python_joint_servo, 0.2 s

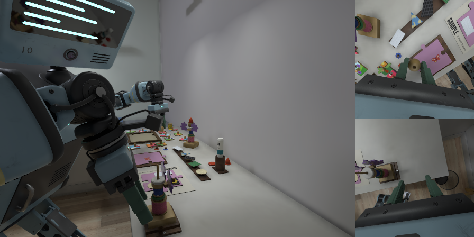R joints 116 65 -68 130 84 -88 41, 463 -251 148, 34 15 -93, 40 -92 0, 54. L joints 137 93 -87 130 -81 96 10, 364 413 147, 13 -5 -99, -47 -89 -2, 31. Torso joints 336. Base. Camera 568 -563 359, -12 98 -17, 99 12 -2
right.servo_j([2.022, 1.131, -1.187, 2.272, 1.469, -1.528, 0.714])
right.gripper.move(0.054)
left.servo_j([2.392, 1.626, -1.521, 2.277, -1.416, 1.682, 0.183])
left.gripper.move(0.031)
torso.move(0.336)
base.move(0.000, 0.000, 0.000)

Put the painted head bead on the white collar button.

left.servo_j([2.378, 1.522, -1.482, 2.355, -1.368, 1.660, 0.302])
left.gripper.move(0.026)
